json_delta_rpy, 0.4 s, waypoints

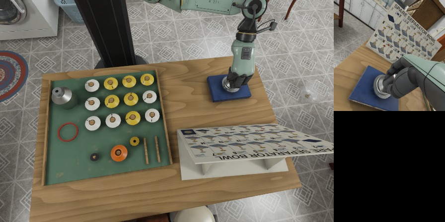R 495 542 81, 2 -1 -100, 99 -16 2, 12, tips 19 41 148, 30 72 149, 8 71 149, -13 52 67. Base. Camera 821 173 707, -34 11 -94, 15 99 6

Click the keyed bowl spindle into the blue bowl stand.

{"arm": {"position": {"x": -0.5, "y": -0.7, "z": -19.0}, "rotation": {"roll": -0.2, "pitch": 0.1, "yaw": 0.3}, "grip": 0.00, "thumb": {"thumb_x": 1.9, "thumb_y": 17.9, "thumb_z": -6.0}, "index": {"index_x": -1.0, "index_y": -8.0, "index_z": -2.6}, "middle": {"middle_x": 0.0, "middle_y": -7.3, "middle_z": -3.3}, "ring": {"ring_x": 0.0, "ring_y": 0.0, "ring_z": -0.1}}}
